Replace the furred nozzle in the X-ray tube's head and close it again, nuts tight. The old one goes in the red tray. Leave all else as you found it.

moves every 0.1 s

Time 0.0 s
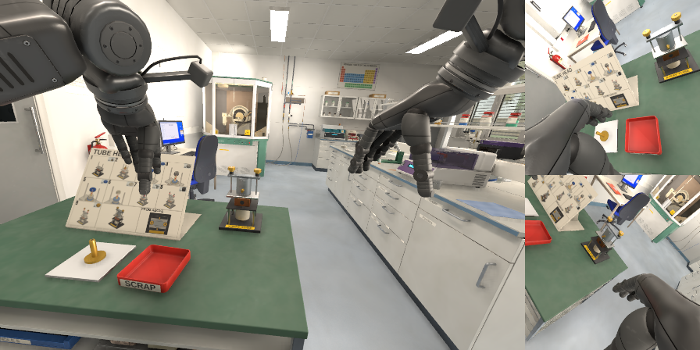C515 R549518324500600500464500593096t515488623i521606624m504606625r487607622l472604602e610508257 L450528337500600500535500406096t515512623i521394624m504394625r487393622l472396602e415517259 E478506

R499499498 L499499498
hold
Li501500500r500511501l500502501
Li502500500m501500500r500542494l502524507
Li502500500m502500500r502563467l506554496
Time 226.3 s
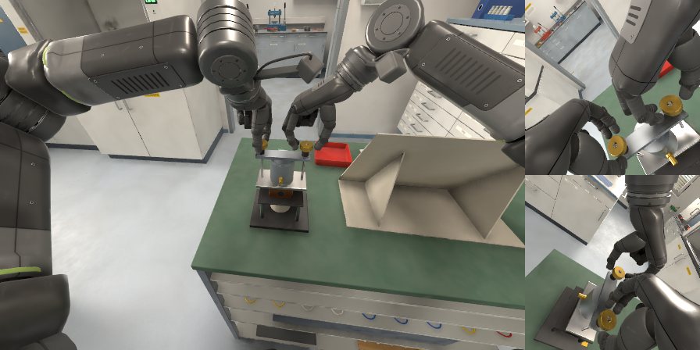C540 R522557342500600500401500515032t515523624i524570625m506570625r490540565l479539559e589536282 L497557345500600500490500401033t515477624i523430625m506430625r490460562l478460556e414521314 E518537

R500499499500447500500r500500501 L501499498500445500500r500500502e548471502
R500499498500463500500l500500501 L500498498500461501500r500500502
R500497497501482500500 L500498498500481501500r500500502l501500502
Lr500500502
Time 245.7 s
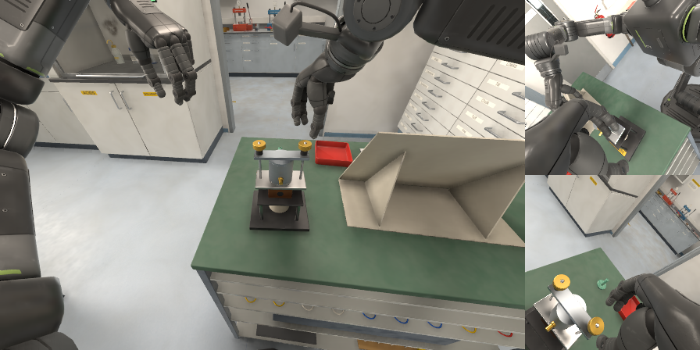C540 R521546341501600500471500596042t515518624i524575626m506575625r491540566l478539559e590512270 L457528342500600500414500551042t515482624i523425625m506425625r490460566l479461559e403527310 E518537

R501508498500491501500
hold
R500501498500499500500
hold
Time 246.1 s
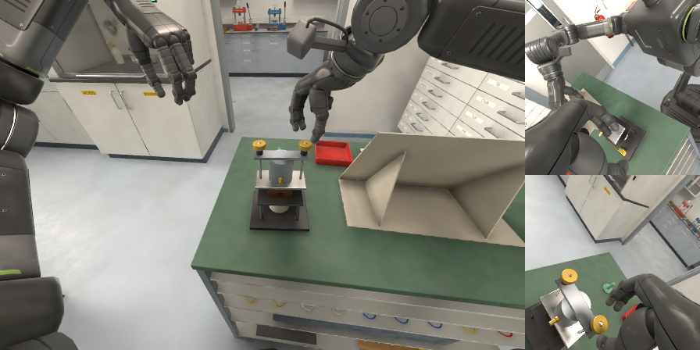C540 R521549341500600500463500593042t515518624i524575626m506575625r491540566l478539559e592515271 L457528342500600500414500551042t515482624i523425625m506425625r490460566l479461559e403527310 E518537

R501499499
hold
R501499499t500503500i500497500m500498500
R501505499t501504500
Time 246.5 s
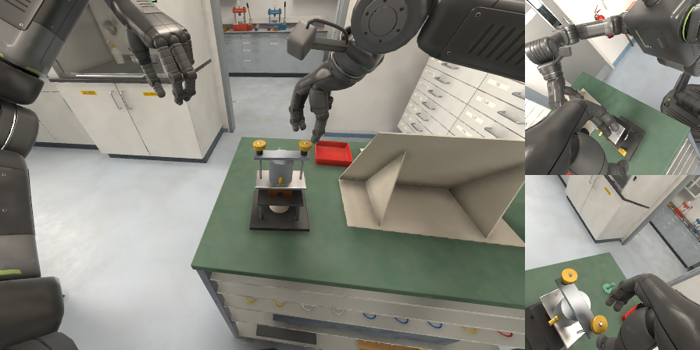C540 R521549341501600500463500593042t515518624i524575626m506575625r491540566l478539559e592515271 L457528342500600500414500551042t515482624i523425625m506425625r490460566l479461559e403527310 E518537

R501512499500500501500t501510499i499495499m500496499r500500499l501501499
R501518500t500501500i500499500m500498500r499500500l500500501
R501518499l500500501
R501513499r500500501
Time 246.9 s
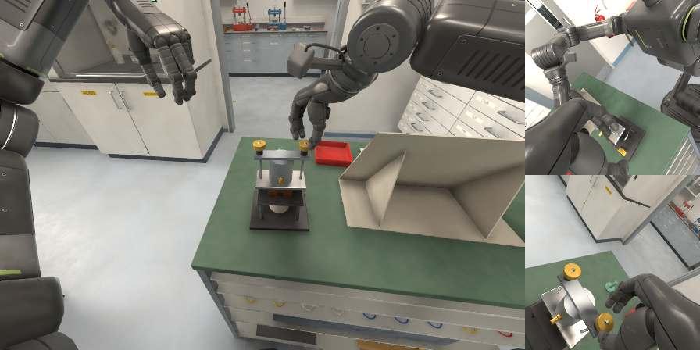C540 R521555342500600500463500593034t515523624i524572626m506572625r490540566l478539559e594518272 L457528342500600500414500551042t515482624i523425625m506425625r490460566l479461559e403527310 E518537

hold
hold
hold
Rt500505500i500494500m500496500
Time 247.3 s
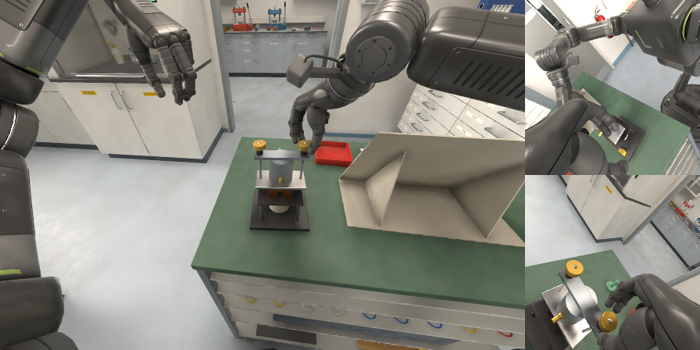C540 R521556342500600500463500593035t515522624i524572626m506572625r490540566l478539560e594519272 L457528342500600500414500551042t515482624i523425625m506425625r490460566l479461559e403527310 E518537

Rm500495500
Rt500505500i500493500m500495500
Rt500500499i500493500m500495500
Rt500499500i500494500m500495500
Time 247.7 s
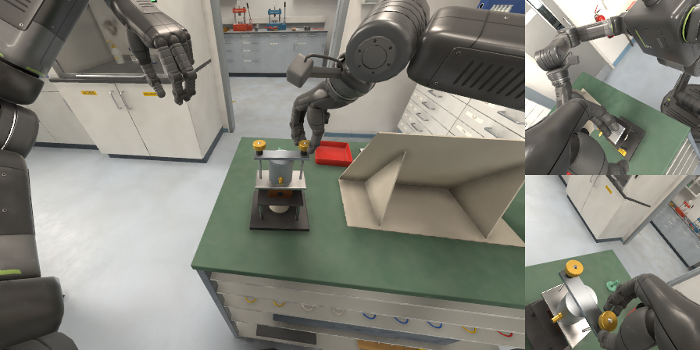C540 R521556341500600500463500593025t515525625i524564626m506566625r490540566l478539560e594519272 L457528342500600500414500551042t515482624i523425625m506425625r490460566l479461559e403527310 E518537

Rm500495500
Ri500499499m500495500
Rt500503500i499496499m500499500
Rt501511498i499493498m500496498r500500498l501500499
Rt501517496i498490498m499494497r500500497l501500497
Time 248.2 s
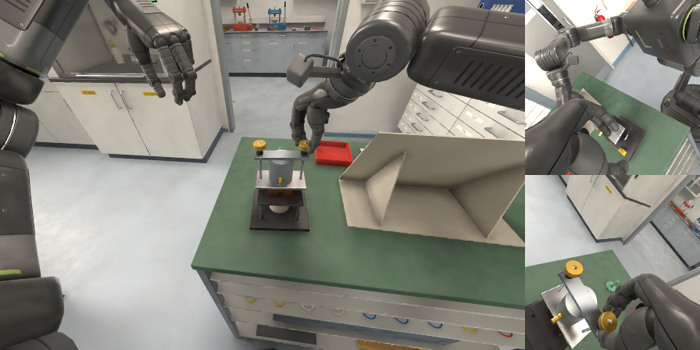C540 R521556342500600500463500593022t515525625i524562626m506562625r490540565l479539559e594519272 L457528342500600500414500551042t515482624i523425625m506425625r490460566l479461559e403527310 E518537

R501499498500508500500i498490497m499493497e495491498
R501499498499526500500t501516496i498489497m500492497r500500497l501500497
R501499498499542500500r500500497l501500497
R501499498500551500500t503517495i498488496r500500497
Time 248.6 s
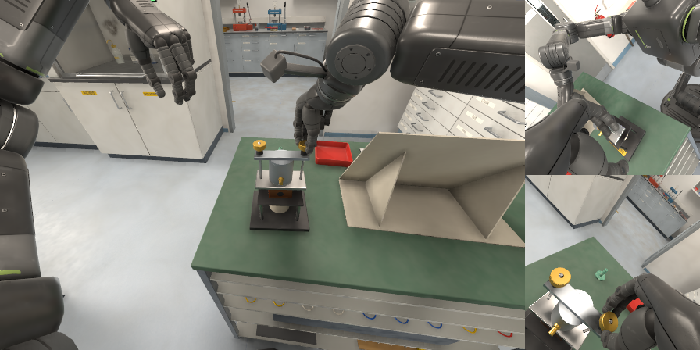C540 R521556341499600499498501600020t510526624i524560626m507563626r490540561l480539555e590513271 L457528342500600500414500551042t515482624i523425625m506425625r490460566l479461559e403527310 E518537

R501499498500554499500t507519495m499489496r500500497l500500498e454473504
R502499498500554499500t509521494i497488496m499488495r500500497l500500498
R501499498500554499500t511521494m499487494
R501499498500554499500r499501498l500501498e449504517
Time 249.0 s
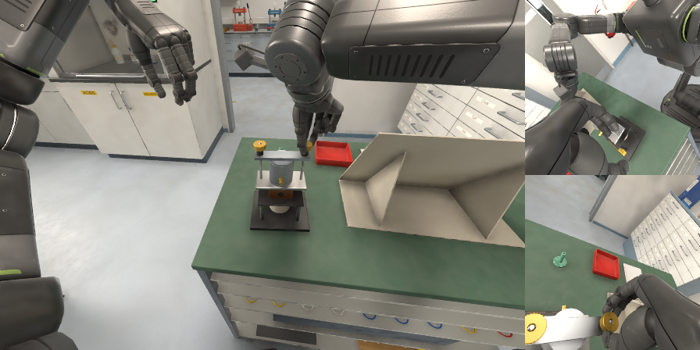C540 R522557342499600500564500577019t509527624i524559626m507563626r491540558l479539553e573505273 L458529342500600500414500551042t515482624i523425625m506425625r490460566l479461559e403527310 E518537

R501499498500547499500e459517521
R501499497500529500500t512522493
Rt513522493r500501499l500501499
R500499497
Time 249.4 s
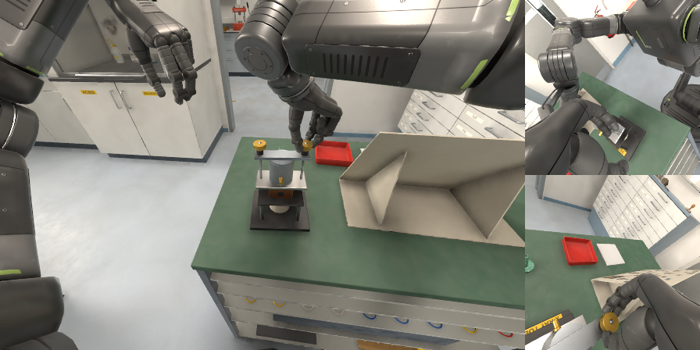C540 R522556341500600501586500552019t510527624i524559626m507563626r490541557l479540552e563509278 L458528342500600500414500551042t515482624i523425625m506425625r490460566l479461559e403527310 E518537

hold
Rt511519495i498489496m499488495r500501499l500501500
R500499498499499500500t505508498i499495498m499495498
R500499498499497500500t500499500i499500500m500501500r500499500l500499500
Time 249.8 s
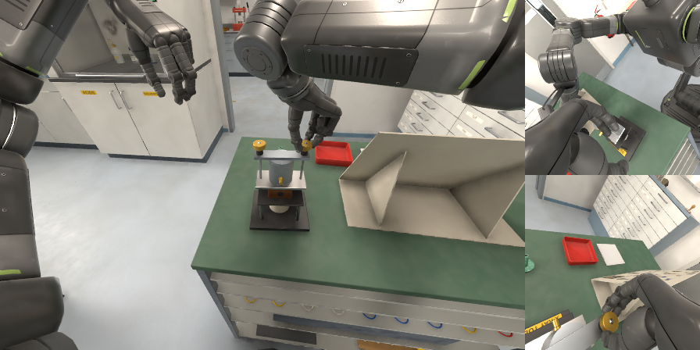C540 R522556341500600500585500553020t510526624i525560626m507564626r490542556l478542551e563509278 L458528342500600500414500551042t515482624i523425625m506425625r490460566l479461559e403527310 E518537

R500499498499492500500t500499500i499501500r500499501l500499500
R500499498500485500500t500498500i499502500m500501500
R501499498500471501500t500498500i500502500m500501500
R501499498500456501500t500496500i500504500m500504500l501500501
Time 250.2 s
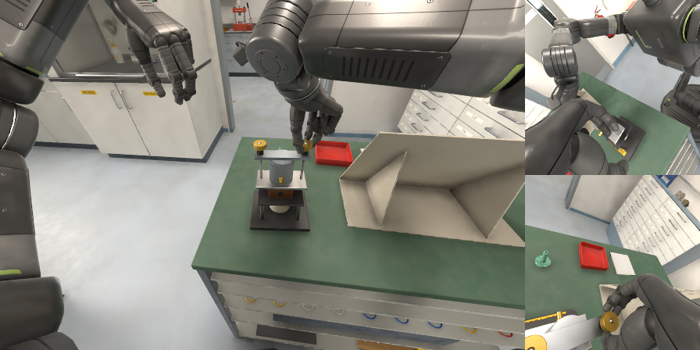C540 R522556341500600500568500573026t510524624i524563626m507566626r490541557l478540551e568509278 L458528342500600500414500551042t515482624i523425625m506425625r490460566l479461559e403527310 E518537

R501499498500447501500t502496500i499510499m500506499r500499504l501498502e549510491
R501499499500443500500t504499500i499508499l501499505
R501498499501443500500i500504499m500502499l500499504
R501499499501442501500r500501504
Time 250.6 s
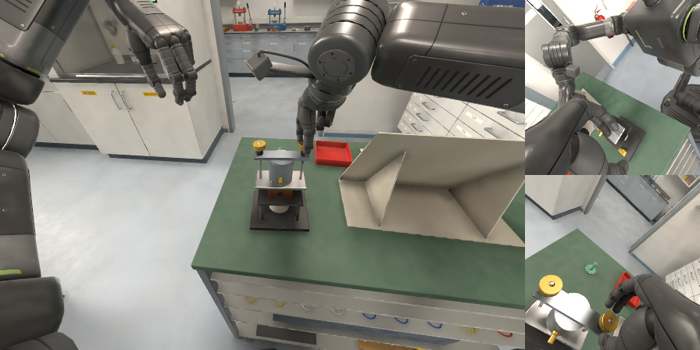C540 R521556342500600500499500600034t514522624i524571625m507571625r490540561l478539556e587515275 L458528342500600500414500551042t515482624i523425625m506425625r490460566l479461559e403527310 E518537

R501499499500443501500t501501500i500499500r500500504l500500502e532533499
R501499499500443501500r500500504
R501499499500443501500l501500502
R501500499501444501500
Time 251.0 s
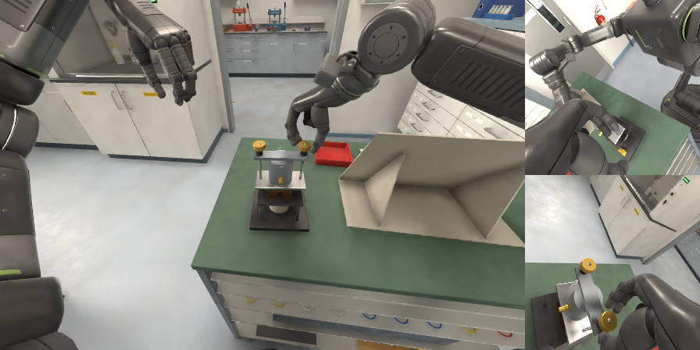C540 R521557342500600499431501572033t514523624i524570625m507571625r490540565l479539558e596528276 L457529342500600500414500551042t515482624i523425625m506425625r490460566l479461559e403527310 E518537

R501499499501459501500l500500502
hold
R500498498501494500500l500500501
hold
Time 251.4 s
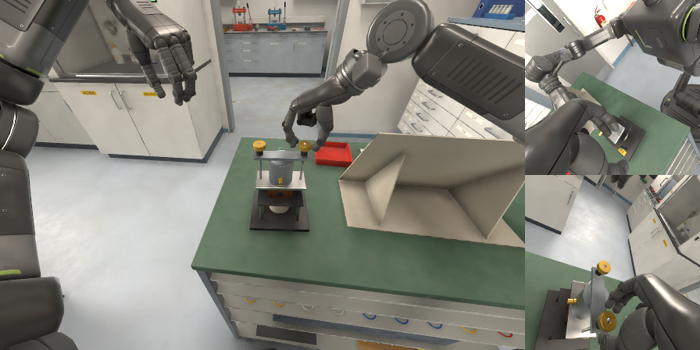C540 R521556341499600500414500551033t514523624i524570625m507571625r490540566l478539559e594535278 L457529342500600500414500551042t515482624i523425625m506425625r490460566l479461559e403527310 E518537

R501499498
Rt501503500i500496500m499496500
Ri500495500
Rt501503500i500495500m500496500
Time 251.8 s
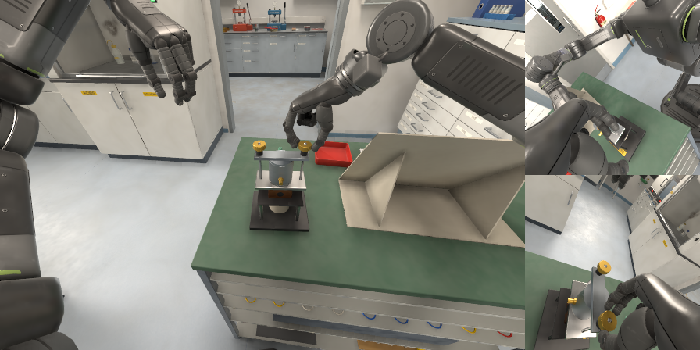C540 R521557342499600500414499551028t515524624i524566625m506568625r490540566l479539559e594535279 L457529342500600500414500551042t515482624i523425625m506425625r490460566l479461559e403527310 E518537

Rt500498500i500495500m500496500
Ri500495500m500496500
Ri500495500m500496500
Ri500500499m500496501
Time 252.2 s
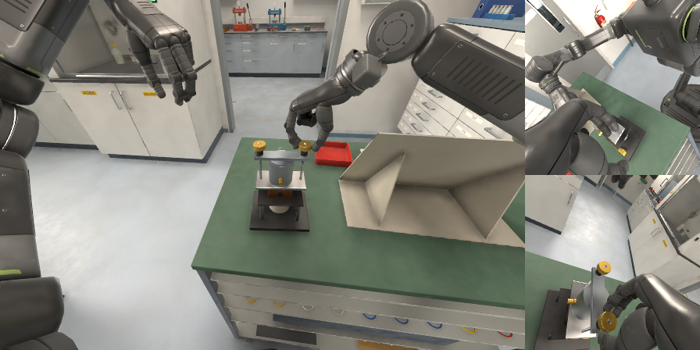C540 R521557342499600500414499551026t515523624i524563626m506564625r490540566l479539559e594535279 L457529342500600500414500551042t515482624i523425625m506425625r490460566l479461559e403527310 E518537

Ri500501499m500496500
Rt500502500i499497499m500499499
Rt501512498i499492498m500496497r500500499l500500499
Rt502521495i498487497m500491496r500500497l501500497
Rt502524493i498486496m499489495
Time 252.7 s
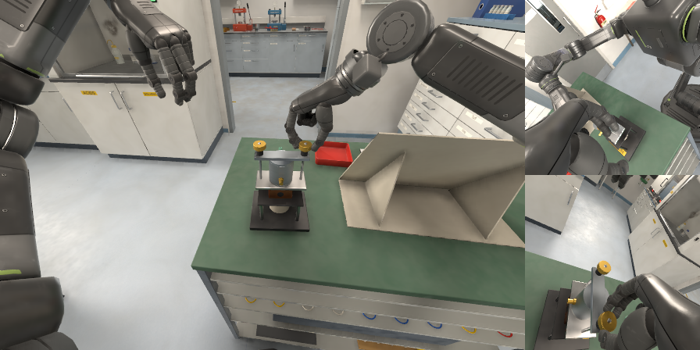C540 R521557341499600500414499551021t515526624i524562625m506562625r490540565l479539558e594535279 L458529342500600500414500551042t515482624i523425625m506425625r490460566l479461559e403527310 E518537

R501499498500508500500t501516496i498489497m499492497r500500497l501501497e502492497
R501499498500527499500r500500497l501501497
R501499498500545499500
R501500498500554500500t504519495i498488496m500492497r500500497l500500498
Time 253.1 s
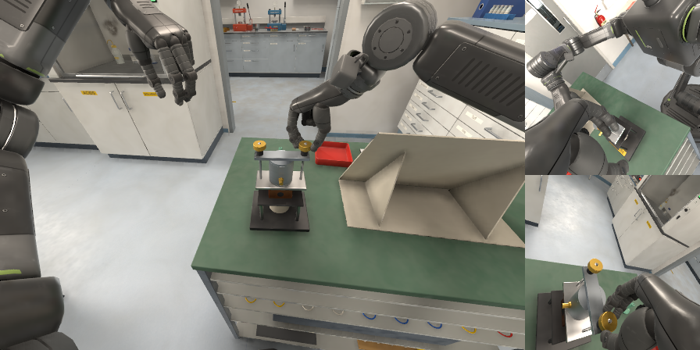C540 R521557341500600500433500574020t511526624i524561625m506562625r490540561l479540554e596529276 L458529342500600500414500551042t515482624i523425625m506425625r490460566l479461559e403527310 E518537

R502500498500556500500t507522493i498487495m500489495l500500498e486462491
R502500499500559500500t510523493m500486494r500501497l500500498
R502500499500561499500t512523493l500501498
R502500499500564499500t513523493m499484493
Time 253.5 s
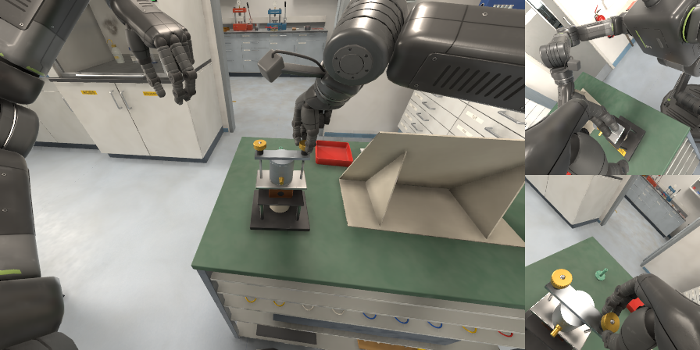C540 R521556341499600499501501600018t511527623i525557624m507565626r491541558l479540552e588515274 L458528342500600500414500551042t515482624i523425625m506425625r490460566l479461559e403527310 E518537

R504500499500565499500t509525492i497489497m498480492r499501499e443475509
R506499498500564499500e441485511
R507498496500561499500t498517494m499477490r499501499l500501499e445501516
R505499493500543499500t495513495i498493497m500483493r500501499e461509515
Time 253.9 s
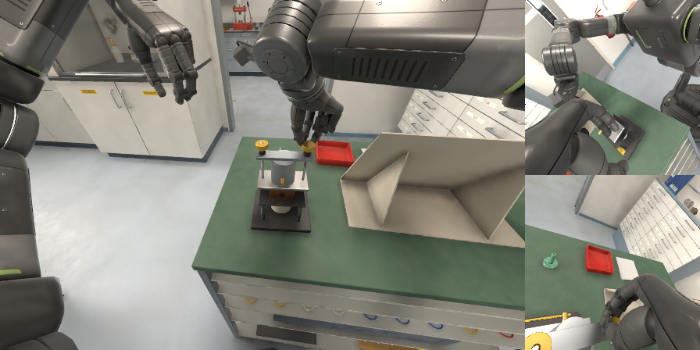C540 R522556342499600501575500567000t522543619i523551623m506559625r490542557l479541551e569509277 L458528341500600499414500551042t515482624i523425625m506425625r490460566l479461559e404527309 E518537

R501499492500520499500t496511496i498492497m500486494
R499499492499505499500i498490497m499487495r500501499
Rt497512495i498489496
Rt497513495i497487495m498485494
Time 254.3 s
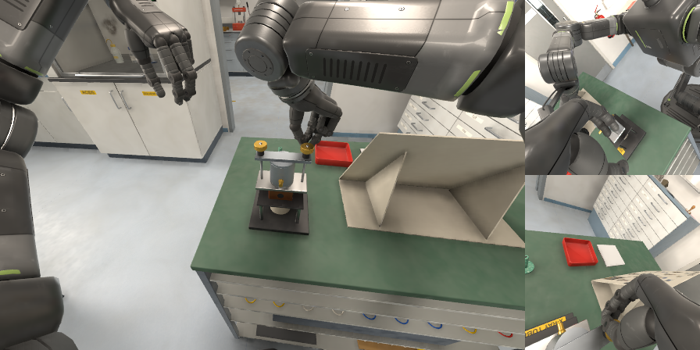C540 R522556342500600501585499552000t521544620i524552625m508557625r490543556l478542551e564511279 L458528341500600500414500551042t515482624i523425625m506425625r490460566l479461559e403527309 E518537

R498499494499500500500
Ri496486495m497485493
Rt497514494i497485494m497484493
Ri497484494
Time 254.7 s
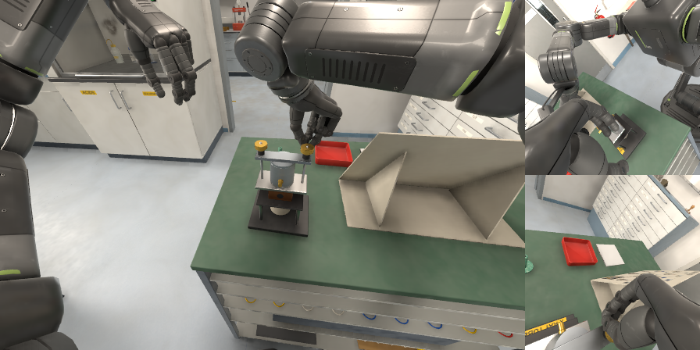C540 R522557341500600501586499552000t520544621i523552626m507556626r490543556l478542551e563511279 L457528341500600500414500551042t515482624i523425625m506425625r490460566l479461559e402527309 E518537

Rt498515493m498484492
Rt498516493i494485494m496484492
hold
Ri495484493
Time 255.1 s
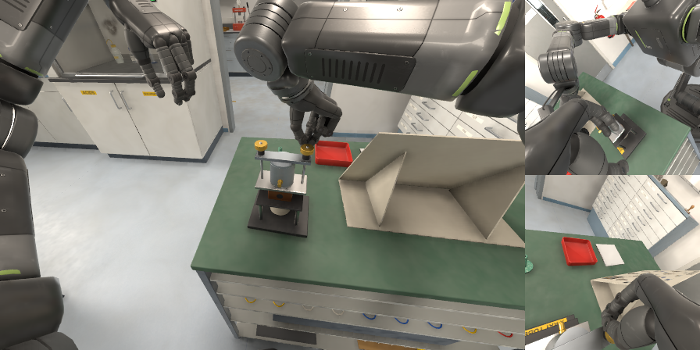C540 R522556341501600501586499552000t519544621i521552626m509553626r490543556l478542551e563511279 L457528341500600500414500551042t515482624i523425625m506425625r490460566l479461559e402527309 E518537

Rt499517492m496485492
hold
Rt499517493m496484493
hold
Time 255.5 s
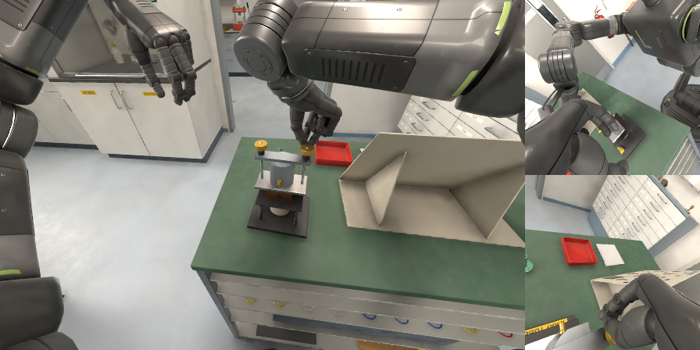C540 R522556341501600501586499552000t518546621i527549625m509552626r490543556l478542551e563511279 L457528341500600500414500551042t515482624i523425625m506425625r490460566l479461559e402527310 E518537

Rt500517492m496485492
Rm496484492
Rt501517492m497484491
hold
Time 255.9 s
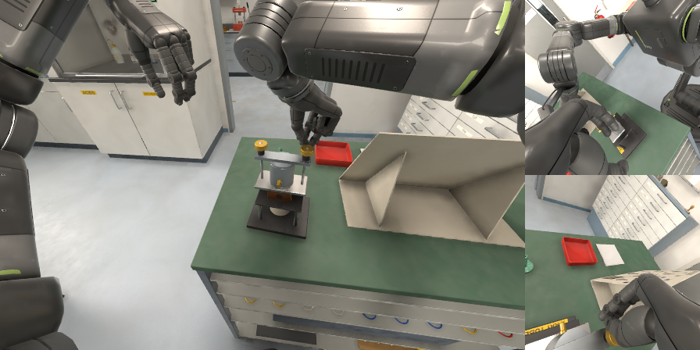C540 R522556341501600501586499552000t516547621i527548625m507551626r490543556l478542551e563511280 L457528341500600500414500551042t515482624i523425625m506425625r490460566l479461559e403527310 E518537

hold
hold
hold
hold
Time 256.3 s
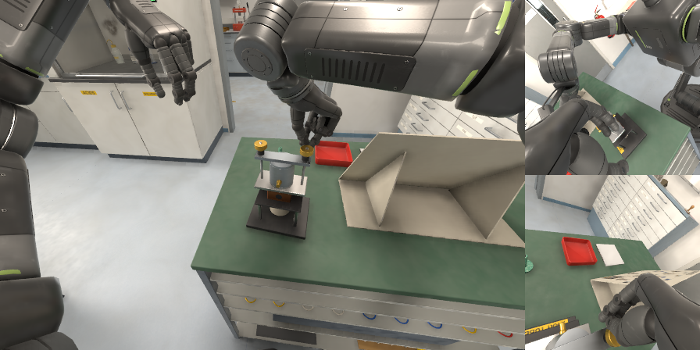C540 R522556341501600501586499552000t515548621i526546624m506551626r490543556l478542551e563511280 L457528342500600500414500551042t515482624i523425625m506425625r490460566l479461559e403527310 E518537

R498499497500498500500
R498498497500495500500t502510495i495492496m499489493r500500501l500500501
R498497497499489500500t500494501i498506501m500504498r500499504l501497503
R498496497499482501500t500479503i500519501m501517499r500498508l501498505
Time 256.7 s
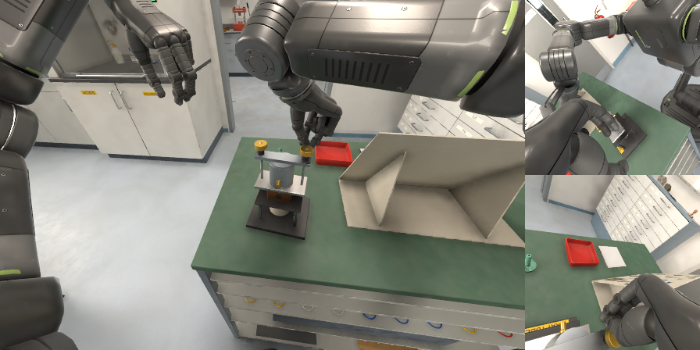C540 R522556341501600500582499557000t515548621i525548625m504551625r490542557l478541552e565511279 L457528342500600500414500551042t515482624i523425625m506425625r490460566l479461559e403527310 E518537

R499497497499468501500t500475504i499517501m501519500r500499505l501498507
R500498497500455501500t500475504i500517500m501515501e542505491
R501500496500446500500t497480502i499510500r500500502
R501500495499443500500t494480502l500500502
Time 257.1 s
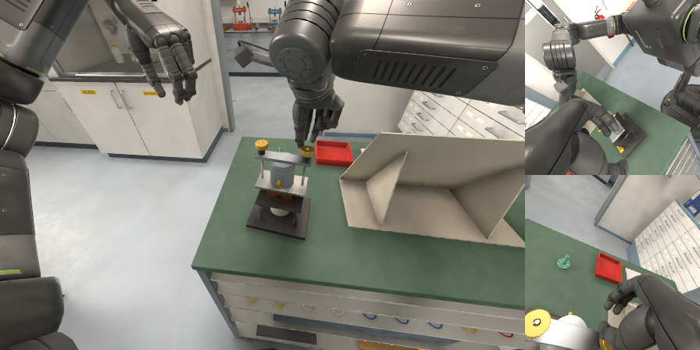C540 R522555342500600501551500586019t521534622i525567625m506570625r490541562l479539558e579512276 L458528342500600500414500551042t515482624i523425625m506425625r490460566l479461559e403527310 E518537

R501500494499442500500t491479503r500500502e545525493
R502500494500442500500t487477503r500500502e539529495
R504500494500442500500t484474503e530532499
R505500494500442500500t483472502r500499501
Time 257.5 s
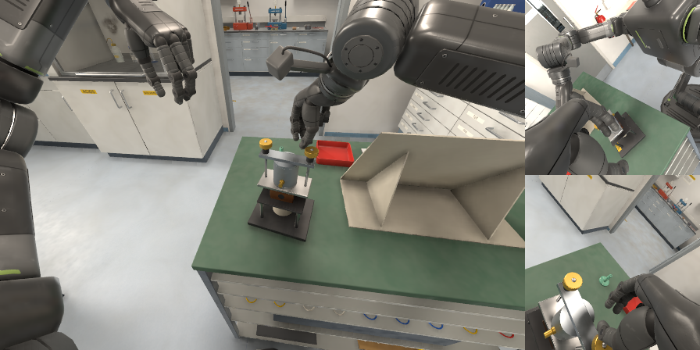C540 R521555341500600500470500596022t522533622i524571625m506571626r490541565l479539560e594522274 L458528341500600500414500551042t515482624i523425625m506425625r490460566l479461559e404527309 E518537

R506501496500442500500t483471502
R507502498500443500500t483472500
R507503500500442500500
R506503500500442500500t487477499
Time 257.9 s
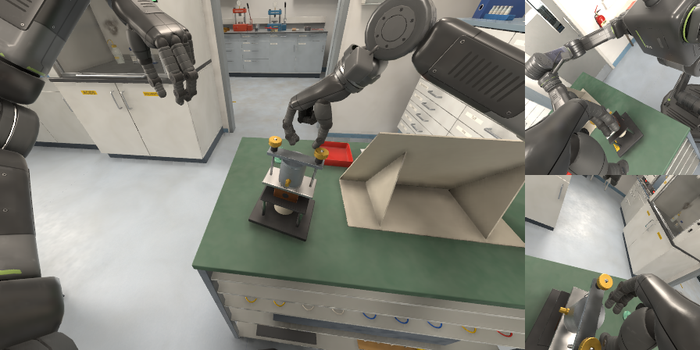C540 R522555341501600500414501550041t507515624i524571625m506571626r490540566l479539560e594535279 L458528342500600500414500551042t515482624i523425625m506425625r490460566l479461559e404527310 E518537

R502500499500442501500t500494500e460512523
R498499498500444501500t509513501
R497498497500448501500t511518501
R498500497500453500500t508514500e443484512
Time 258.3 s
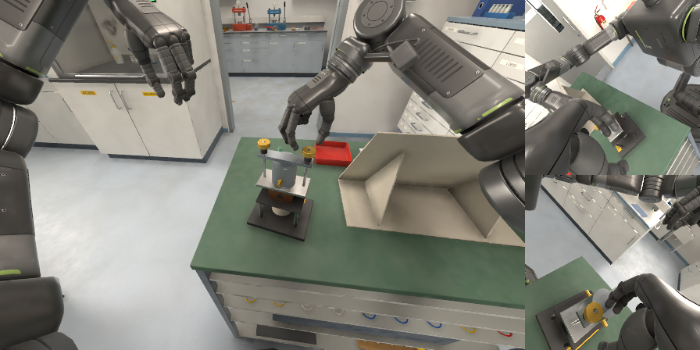C540 R521556341500600500402500479040t512516624i524571625m506571626r490540566l479539560e576537287 L457528342500600500414500551042t515482624i523425625m506425625r490460566l479461559e402527310 E518537

R500499498500463500500
R502498499501478500500t501503500
hold
hold
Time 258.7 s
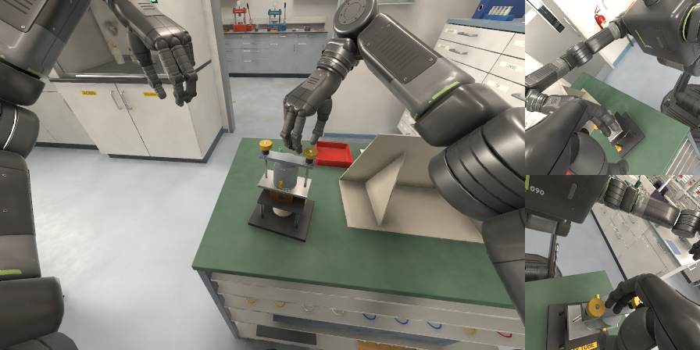C540 R522556341500600500415500447033t515523624i524571625m506571626r490540566l479539560e563533290 L458529342500600500414500551042t515482624i523425625m506425625r490460566l479461559e403528310 E518537

hold
R500499498t500498500i500502500m500502500e497495499 L500498498501495500500t500499500i500502500m500501500e499500500
Rt500495500i500504500m500504500e498494500 L498499498501489500500t500495500i500505500m500505500
L495499497500479500500
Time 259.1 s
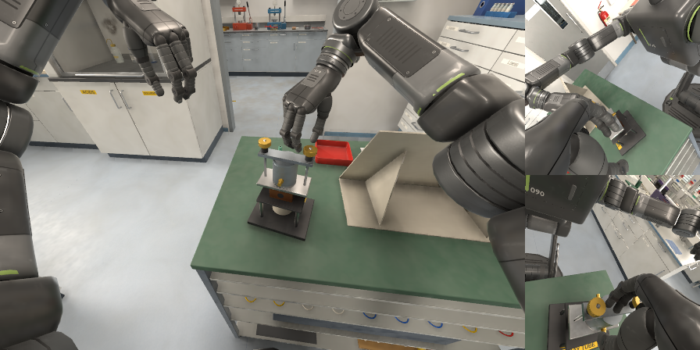C540 R521555341500600500415500447036t515521624i524573625m506573626r490540566l479539560e563531289 L457528341500600500411500546039t515480624i523427625m506427625r490460566l479461559e401527309 E518537

L494498496500470500500t500496500i500504500m500505500
Rt500499500 L493500495500462500500t500501500i500501500m501500500
R501498498e496495500 L492500495500457500500t500495499i500503499m500502499r500500499
R501491498e492488498 L492499496501455500500t500499500i500501500m500501500r499500500
